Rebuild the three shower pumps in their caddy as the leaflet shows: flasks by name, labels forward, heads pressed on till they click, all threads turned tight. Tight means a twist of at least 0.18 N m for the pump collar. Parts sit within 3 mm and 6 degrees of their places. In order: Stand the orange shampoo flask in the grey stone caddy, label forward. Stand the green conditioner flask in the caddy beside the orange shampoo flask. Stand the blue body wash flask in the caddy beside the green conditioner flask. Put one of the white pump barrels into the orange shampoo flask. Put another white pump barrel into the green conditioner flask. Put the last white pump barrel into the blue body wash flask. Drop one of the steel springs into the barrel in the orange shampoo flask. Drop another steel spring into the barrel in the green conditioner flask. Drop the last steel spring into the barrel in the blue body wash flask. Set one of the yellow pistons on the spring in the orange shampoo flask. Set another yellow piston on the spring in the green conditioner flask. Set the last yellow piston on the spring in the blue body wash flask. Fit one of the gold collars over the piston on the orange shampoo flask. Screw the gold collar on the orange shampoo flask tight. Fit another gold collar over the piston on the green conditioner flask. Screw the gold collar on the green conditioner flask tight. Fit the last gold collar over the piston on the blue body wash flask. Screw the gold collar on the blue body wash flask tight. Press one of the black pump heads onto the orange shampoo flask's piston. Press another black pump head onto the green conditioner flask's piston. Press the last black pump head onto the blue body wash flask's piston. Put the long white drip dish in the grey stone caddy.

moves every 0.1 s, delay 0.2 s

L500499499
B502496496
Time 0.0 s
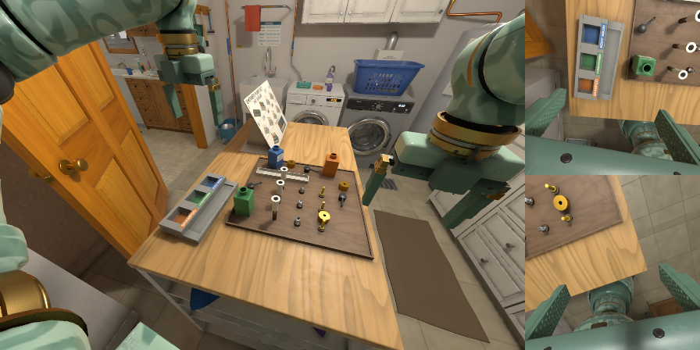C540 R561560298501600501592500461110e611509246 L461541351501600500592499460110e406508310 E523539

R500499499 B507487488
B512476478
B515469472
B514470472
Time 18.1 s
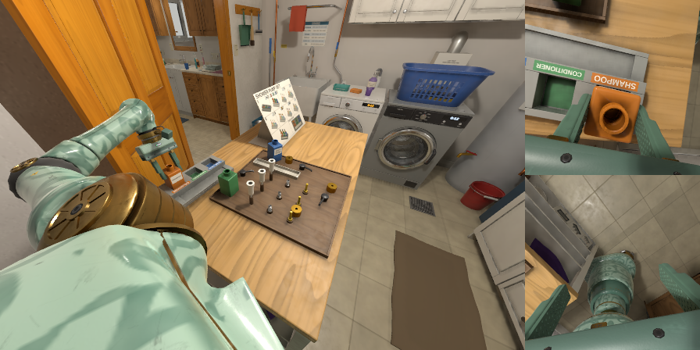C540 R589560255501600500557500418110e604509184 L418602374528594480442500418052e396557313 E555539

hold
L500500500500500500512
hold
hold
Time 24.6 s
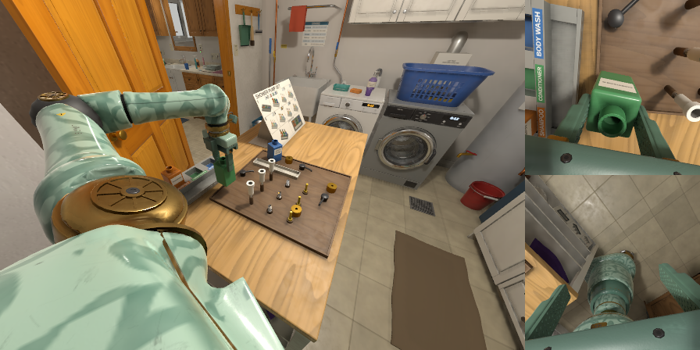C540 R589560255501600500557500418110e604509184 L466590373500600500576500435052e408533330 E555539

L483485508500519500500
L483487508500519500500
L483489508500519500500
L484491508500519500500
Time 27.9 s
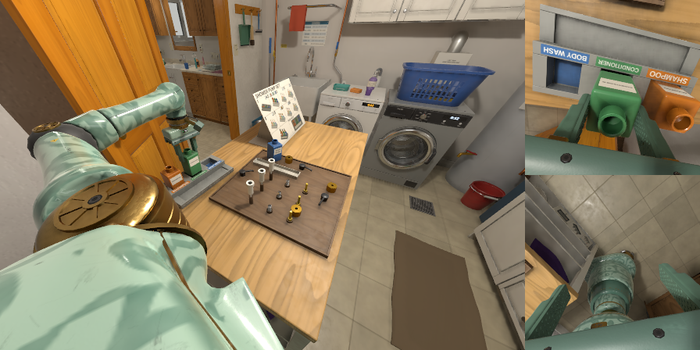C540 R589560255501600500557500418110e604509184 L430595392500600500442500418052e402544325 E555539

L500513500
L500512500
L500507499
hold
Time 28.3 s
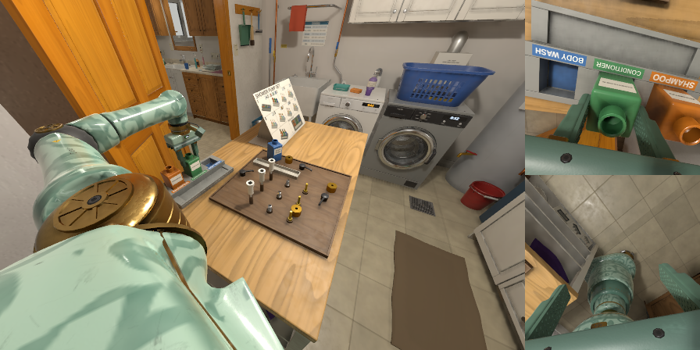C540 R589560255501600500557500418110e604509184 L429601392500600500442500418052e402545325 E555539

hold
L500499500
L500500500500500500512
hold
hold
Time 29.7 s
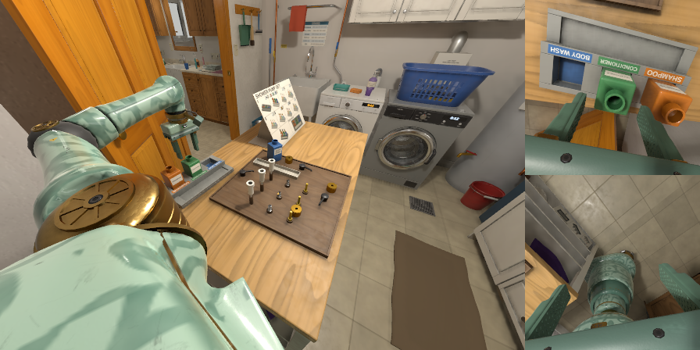C540 R589560255501600500557500418110e604509184 L431588393500600500443500418064e403543326 E555539

L540482517498484496500
L543488518498482496500
L544492518499482495500
L545494518499482495500
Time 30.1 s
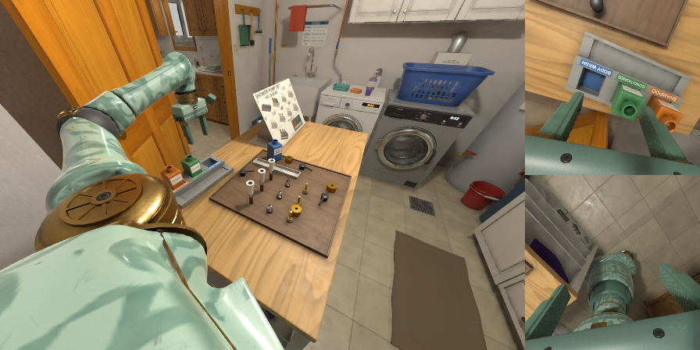C540 R589560255501600500557500418110e604509184 L443576398505600498459500409070e412540335 E555539

L544496518500482495500
L544498518500482495500
L543499517501482495500
L544499518501482494500
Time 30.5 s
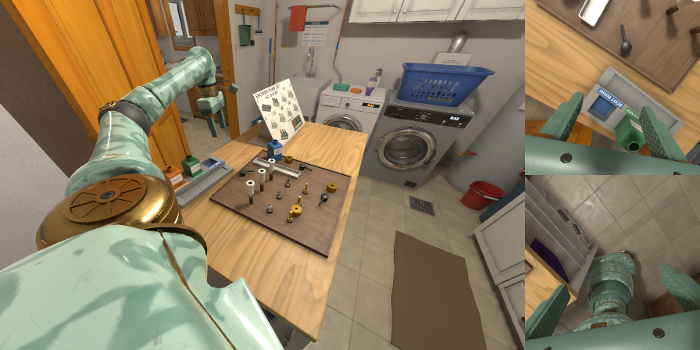C540 R589560255501600500557500418110e604509184 L462574405513599497485499401070e425540344 E555539

L544500518501482494500
L544501518501482495500e529498509
L544502518502482495500
L544503518503482495500
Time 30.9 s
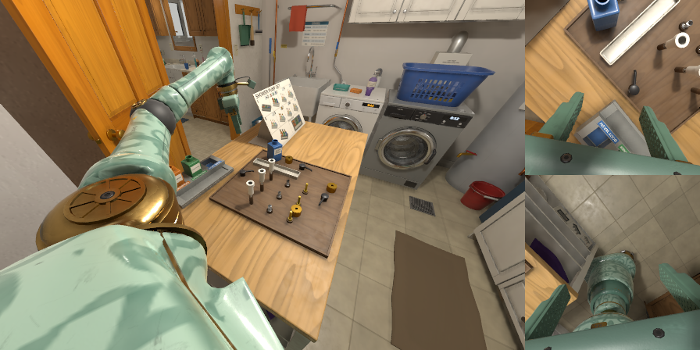C540 R589560255501600500557500418110e604509184 L480574413520598501511499401070e437541350 E555539

L543507518503482495500
L542511518503482495500
L541516517503483495500
L535523515503485496500
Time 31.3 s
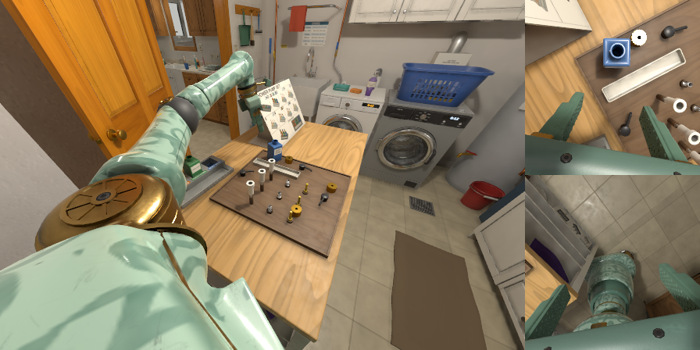C540 R589560255501600500557500418110e604509184 L499576420525596509536499407070e451540353 E555539

L528527512503488497500
L517525508503493498500
L507519503
L500510501501499500500
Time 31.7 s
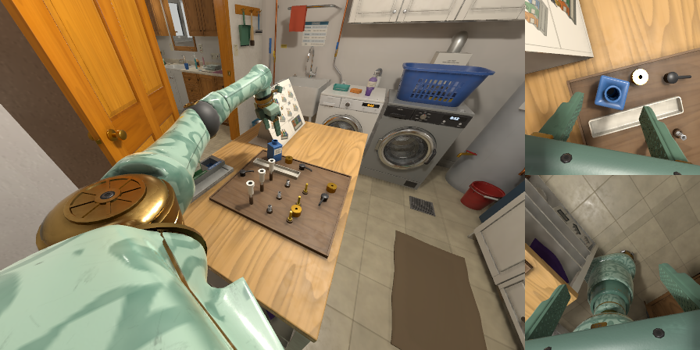C540 R589560255501600500557500418110e604509184 L514585426528594518556499417070e462543355 E555539

hold
hold
hold
L499505499500504500500
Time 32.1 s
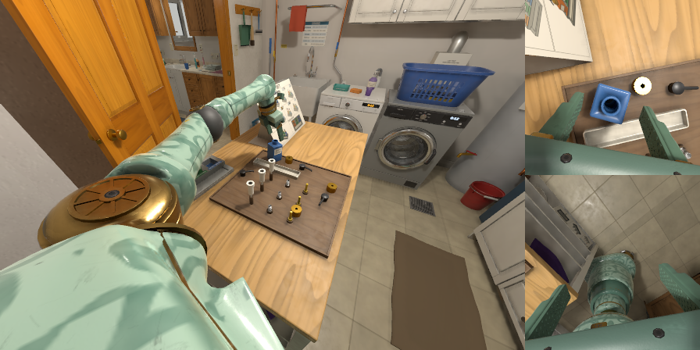C540 R589560255501600500557500418110e604509184 L516590427528594520558500419070e463546354 E555539

L500511499500507500500
L500519500500506500500
L500523500
L500525500
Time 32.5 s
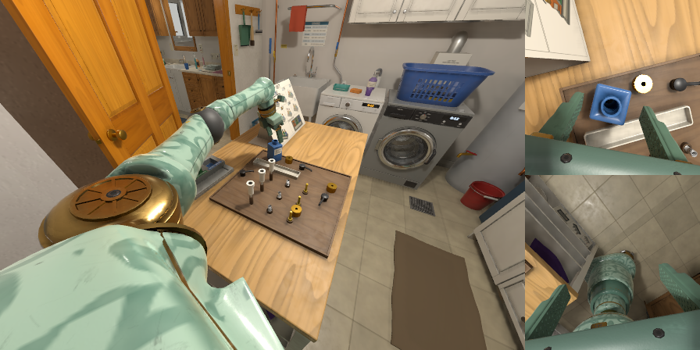C540 R589560255501600500557500418110e604509184 L516594427529594518553500415070e464547354 E555539

L500523499
L500515499
hold
hold
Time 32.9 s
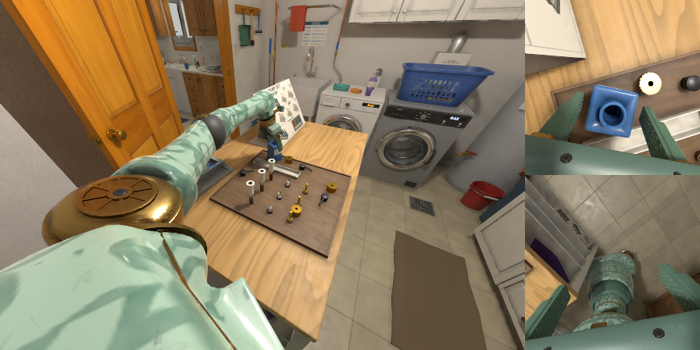C540 R589560255501600500557500418110e604509184 L516604427529594518552500415070e464551354 E555539

L499499500500500500480
L499499500
hold
hold
hold
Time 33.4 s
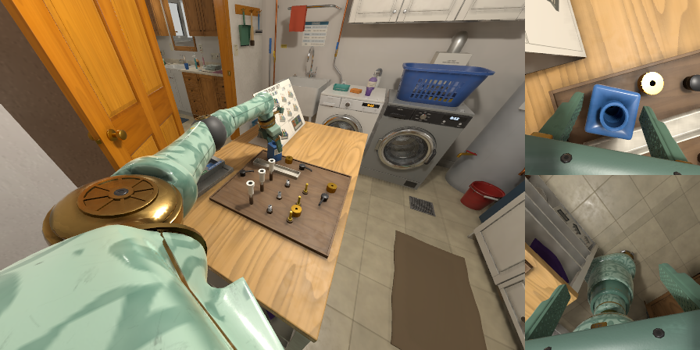C540 R589560255501600500557500418110e604509184 L516604427529594518552500415070e465551354 E555539

hold
L500499499500500500497
hold
hold
L499499500
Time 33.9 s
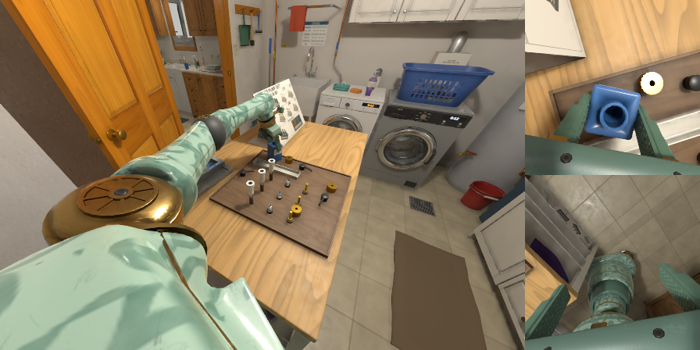C540 R589560255501600500557500418110e604509184 L516604427529594518552500415052e464551354 E555539

hold
hold
L500485500
L499471499e497486502
L495461498500499500500e491482501
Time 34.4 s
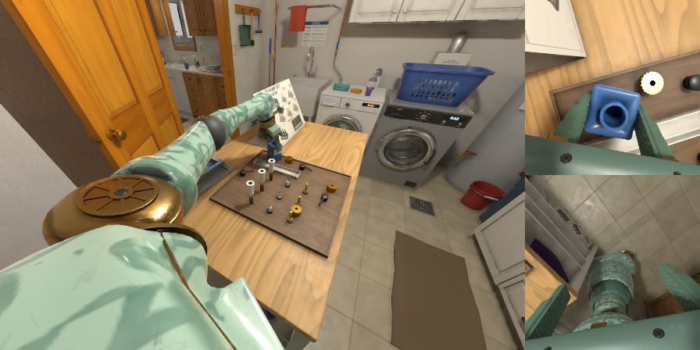C540 R589560255501600500557500418110e604509184 L516604427529594518552500415052e464551354 E555539

L488461496500498500500e485485501
L473465493500496500500e468488499
L459471490500493500500
L448479487500492499500
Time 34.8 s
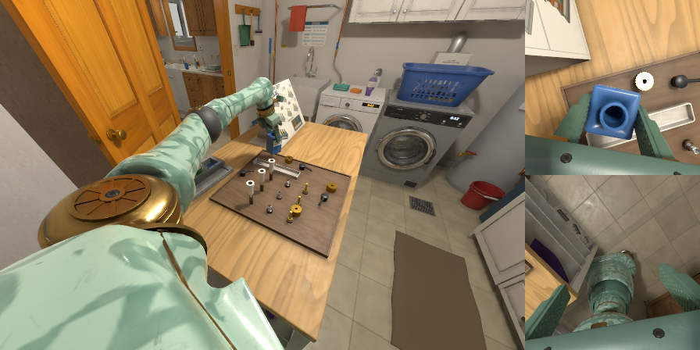C540 R589560255501600500557500418110e604509184 L514591427529594518553500415052e461546354 E555539

L444485486499492499500
L442491486499491500500
L442494485499491500500
L442496485500491500500
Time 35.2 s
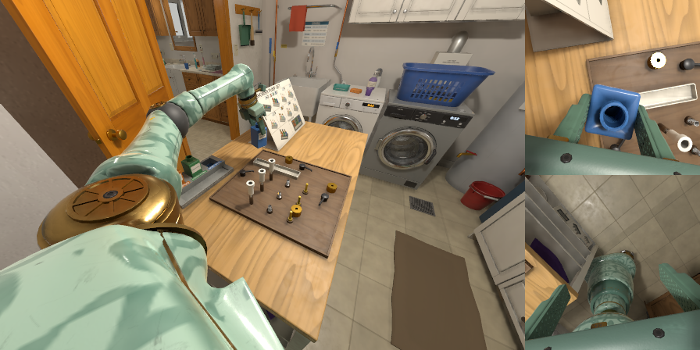C540 R589560255501600500557500418110e604509184 L495581422527594522562500421052e440543351 E555539

L441498485500491500500
L441501485499491500500
L442504486499491500500e465495473
L444510486500491500500e468496472
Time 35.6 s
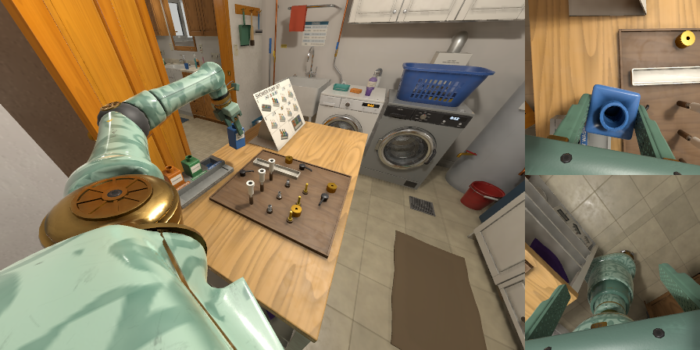C540 R589560255501600500557500418110e604509184 L471580417524594525572500430052e420540341 E555539

L449516487500492500500e473497474
L463520490500495500500e481498480
L478521494500497500500e490502490
L490516497
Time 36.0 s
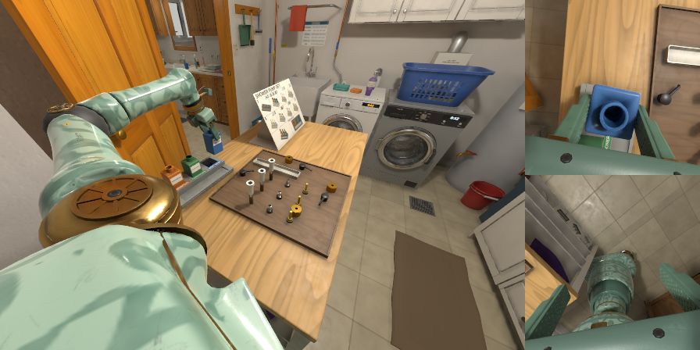C540 R589560255501600500557500418110e604509184 L448584411521594528580500440052e407538330 E555539

L496510499
L499504499
hold
hold
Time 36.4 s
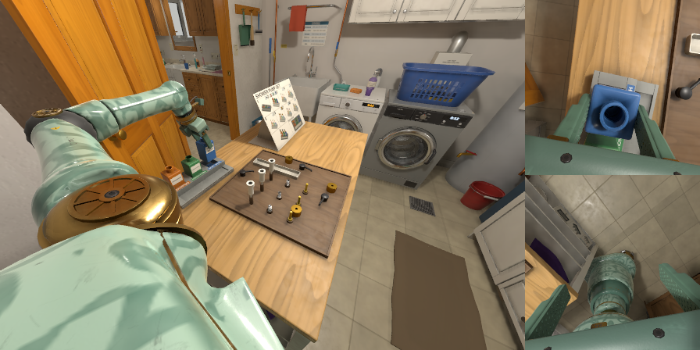C540 R589560255501600500557500418110e604509184 L442591410520594528581500442052e404539327 E555539

L500505500500499500500
L500511499500498500500
L500512499
L499509499
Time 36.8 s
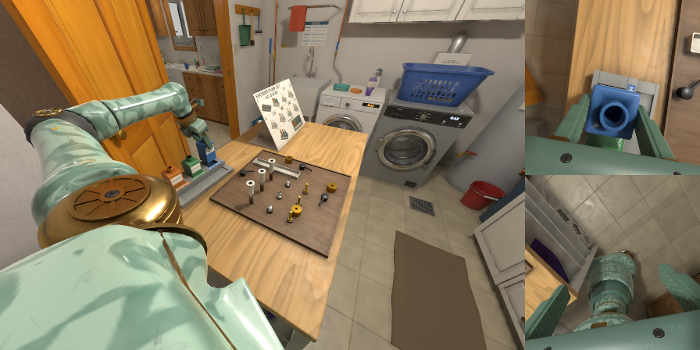C540 R589560255501600500557500418110e604509184 L442592410520594528582500442052e404539327 E555539

L499510499
L500512500
L500514499
L500512499
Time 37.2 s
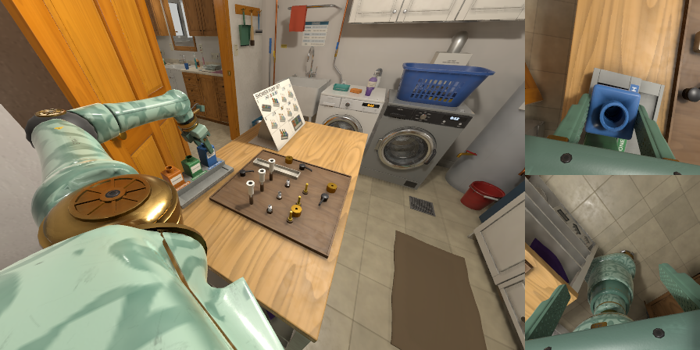C540 R589560255501600500557500418110e604509184 L442597410520594529582500443052e404539327 E555539

L500507499
hold
hold
hold
